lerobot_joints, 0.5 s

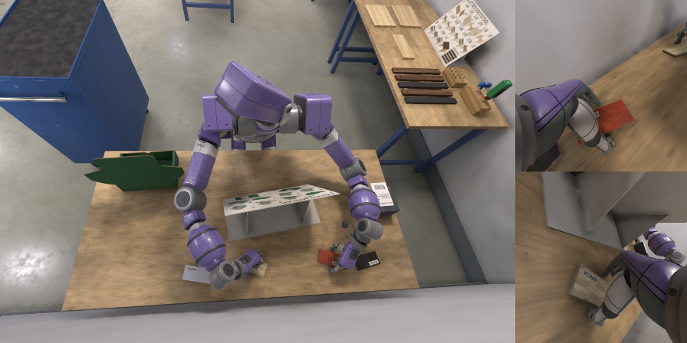R joints 99 28 -60 59 106 -87 -118, 594 -94 13, 28 30 -91, -71 70 0, 47, tips 14 5 122, 14 92 125, 6 43 74, -10 40 66. L joints 74 42 -27 84 68 -71 -1, 608 237 13, -9 -24 -97, -93 37 0, 49, tips 16 -4 122, 15 -92 124, 6 -44 74, -10 -40 66. Torso joints 330. Base. Camera 665 -170 1039, -43 13 -89, 13 99 8
{"right_j1.pos": 99.0, "right_j2.pos": 27.5, "right_j3.pos": -60.4, "right_j4.pos": 59.1, "right_j5.pos": 105.8, "right_j6.pos": -87.1, "right_j7.pos": -118.2, "right_grip.pos": 49, "right_thumb_x.pos": 14.4, "right_thumb_y.pos": 5.2, "right_thumb_z.pos": 121.6, "right_index_x.pos": 14.0, "right_index_y.pos": 91.9, "right_index_z.pos": 124.8, "right_middle_x.pos": 5.9, "right_middle_y.pos": 43.2, "right_middle_z.pos": 74.2, "right_ring_x.pos": -9.8, "right_ring_y.pos": 39.9, "right_ring_z.pos": 66.0, "left_j1.pos": 73.8, "left_j2.pos": 42.1, "left_j3.pos": -27.0, "left_j4.pos": 83.9, "left_j5.pos": 67.9, "left_j6.pos": -70.5, "left_j7.pos": -0.9, "left_grip.pos": 51, "left_thumb_x.pos": 15.6, "left_thumb_y.pos": -4.3, "left_thumb_z.pos": 121.7, "left_index_x.pos": 15.0, "left_index_y.pos": -92.1, "left_index_z.pos": 124.4, "left_middle_x.pos": 6.0, "left_middle_y.pos": -43.8, "left_middle_z.pos": 74.5, "left_ring_x.pos": -10.2, "left_ring_y.pos": -40.5, "left_ring_z.pos": 65.9, "t1.pos": 330.5, "forward.pos": 0.0, "left.pos": 0.0, "turn_left.pos": 0.0}

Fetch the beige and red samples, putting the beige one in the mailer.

{"right_j1.pos": 98.0, "right_j2.pos": 26.9, "right_j3.pos": -60.6, "right_j4.pos": 57.9, "right_j5.pos": 105.2, "right_j6.pos": -86.5, "right_j7.pos": -119.5, "right_grip.pos": 33, "right_thumb_x.pos": 16.4, "right_thumb_y.pos": 15.5, "right_thumb_z.pos": 107.0, "right_index_x.pos": 15.5, "right_index_y.pos": 80.0, "right_index_z.pos": 110.4, "right_middle_x.pos": 5.9, "right_middle_y.pos": 43.2, "right_middle_z.pos": 74.3, "right_ring_x.pos": -9.7, "right_ring_y.pos": 39.9, "right_ring_z.pos": 66.0, "left_j1.pos": 72.6, "left_j2.pos": 41.6, "left_j3.pos": -27.3, "left_j4.pos": 82.8, "left_j5.pos": 67.5, "left_j6.pos": -69.2, "left_j7.pos": -2.0, "left_grip.pos": 33, "left_thumb_x.pos": 15.7, "left_thumb_y.pos": -16.2, "left_thumb_z.pos": 107.0, "left_index_x.pos": 15.5, "left_index_y.pos": -80.0, "left_index_z.pos": 110.3, "left_middle_x.pos": 6.0, "left_middle_y.pos": -43.8, "left_middle_z.pos": 74.2, "left_ring_x.pos": -10.2, "left_ring_y.pos": -40.4, "left_ring_z.pos": 65.4, "t1.pos": 330.0, "forward.pos": 0.1, "left.pos": 0.0, "turn_left.pos": 0.0}
